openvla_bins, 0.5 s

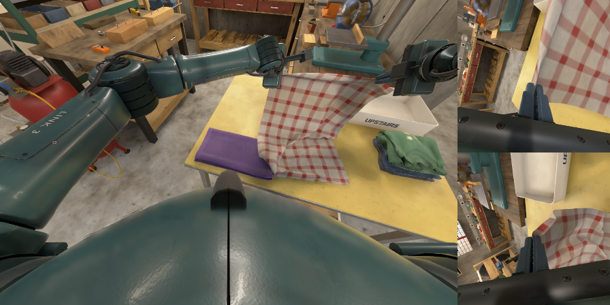R 454 -217 460, 8 -24 97, -1 97 24, 2. L 174 -272 542, 42 -23 88, -8 95 29, 3. Base. Head 0 54. Camera 1324, 0 -58 -81

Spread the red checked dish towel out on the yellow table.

110 108 146 130 122 115 0 104 130 131 123 133 112 10 128 128 128 128 128
